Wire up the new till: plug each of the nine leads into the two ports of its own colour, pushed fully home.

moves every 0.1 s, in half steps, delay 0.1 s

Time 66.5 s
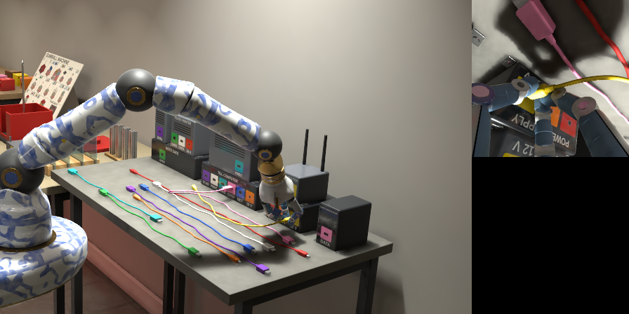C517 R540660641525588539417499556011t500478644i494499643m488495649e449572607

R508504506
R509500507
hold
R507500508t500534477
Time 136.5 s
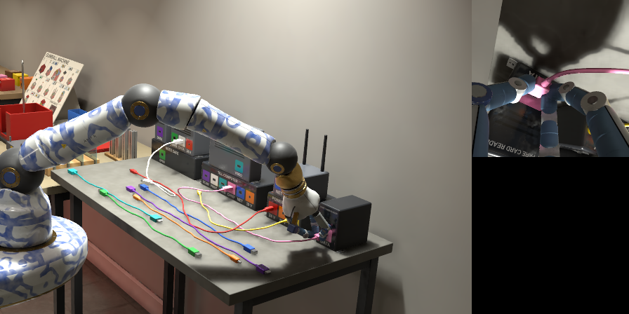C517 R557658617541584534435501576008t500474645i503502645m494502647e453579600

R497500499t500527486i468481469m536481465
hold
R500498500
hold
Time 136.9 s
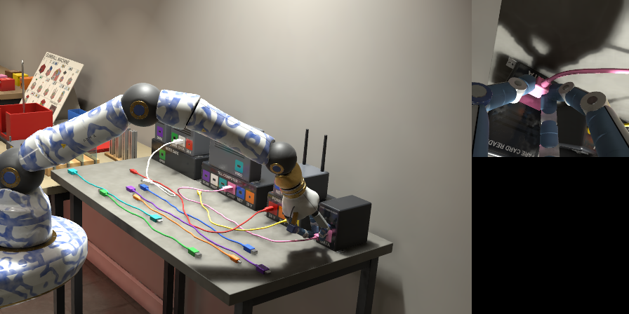C517 R557658617541584534435501576008t500474645i503502645m494502647e453579600

hold
R504498499t500525488i471483473m534482469
R506498498t500522490i473484476m532484473
R501500504t500524489i472483474m533483470
R499500509t500527486i469481469m536481465
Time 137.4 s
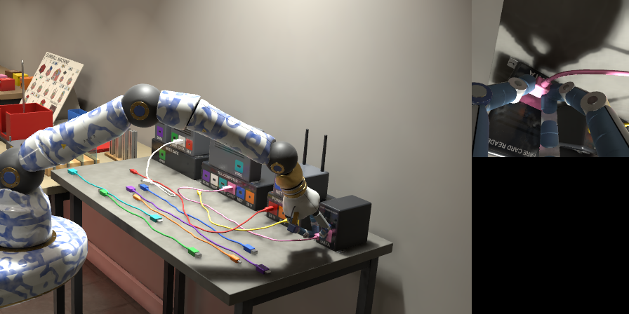C517 R557658617541584534435500576008t500474645i503502645m494502647e453579600

R502500506t500530484i466480464m539479460
R507500502t500531482i465479461m540479457
R510500503i465479462
R508500506
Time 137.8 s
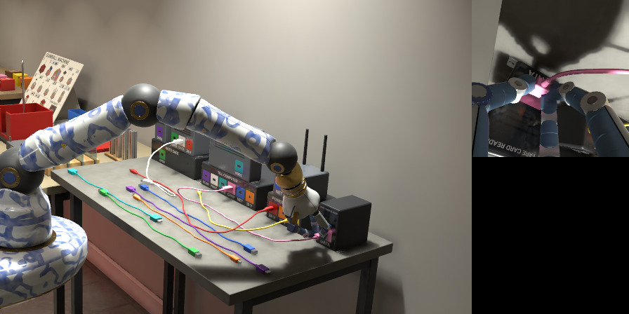C517 R557658617541584534436500576008t500475645i503502645m494502647e453580600

Rt500530483m539479458
hold
hold
R510502511497500497500t500535478i461477452m543477448
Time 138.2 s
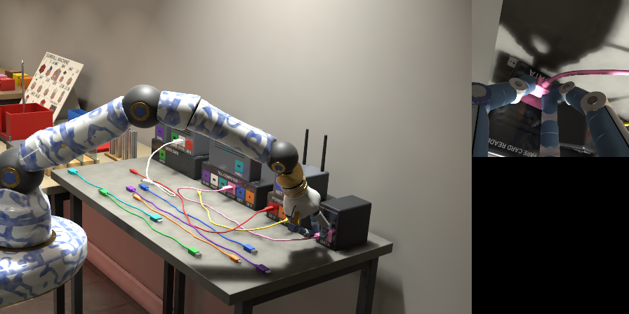C517 R557658617541584534436500577008t500475645i503502645m494502647e453580600

R514502514494500496500t500536477i460477450m543476445
R516502516503498501500i460476449
R520502514509498507500t500536477m543476445
R518504515507494502500
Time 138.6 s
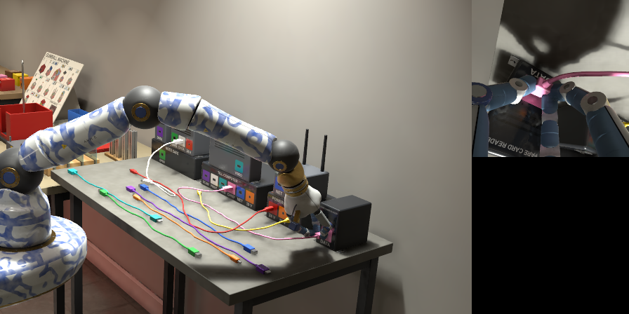C517 R558658618539585535436498577007t500476644i503503645m495503647e455583601

R517506517502490493500i460476449
R514504516499502492500
R516502520499514496500
R516502520500504500500
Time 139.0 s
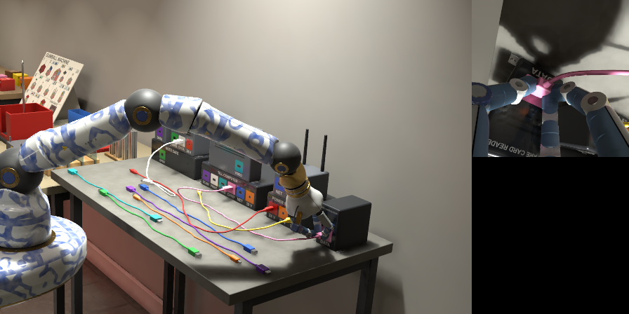C517 R559658618542584533438500578007t500476644i504503645m495503647e454581601

R514502516500490500500
hold
R514504516501498497500
R508502510
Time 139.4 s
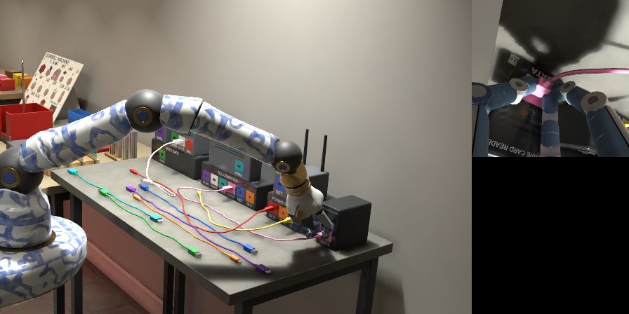C517 R559658618541585534436500577007t500476644i504503645m495502647e455583601

R501502504
R501502502499498498500
hold
hold
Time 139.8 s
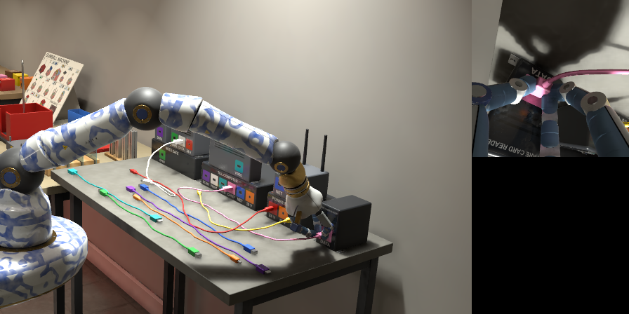C517 R559658618541584534435500576007t500476644i503503645m495502647e454581601

Rt500520490i470482470m534481466
Rt500485500i501499499m502500497
Rt500479499
Rt500477498
Rt500490500
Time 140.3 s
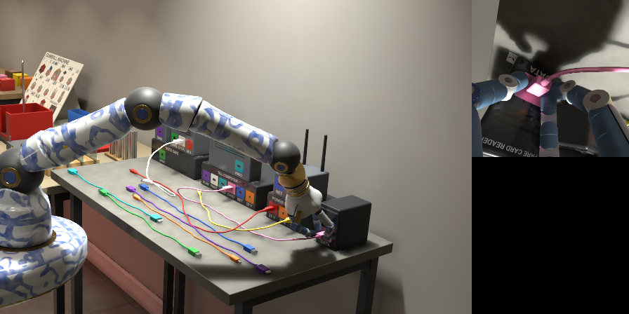C517 R559658619541584535435500576019t500461644i506502645m493502646e454581601

Rt500506501m505500497
Rt500513502m508499495
Rt500511501m510498494
Rt500506501
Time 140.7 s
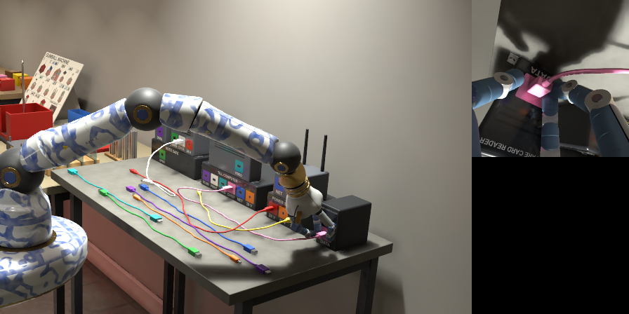C517 R559658619541584535435500576017t500464645i507503646m495503645e454582601

Rt500502501m504498498
Rt500499501m502499499
Ri496499498m501499500
R499498498t500498501
R491488493500502500500
R481478488500506500500
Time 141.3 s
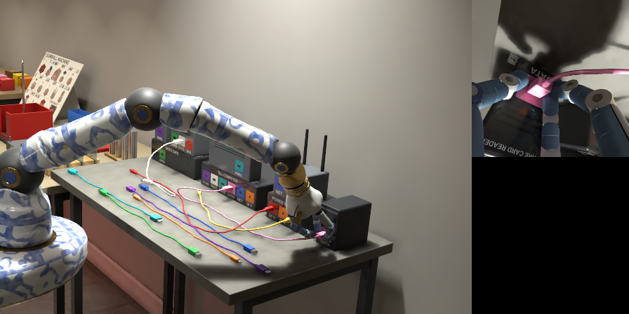C517 R559658619541584534435500576018t500465646i507504646m494504645e454580600

R471476485500516500500
R467482484501524502500
R462488484499530503500
R462492484499534503500
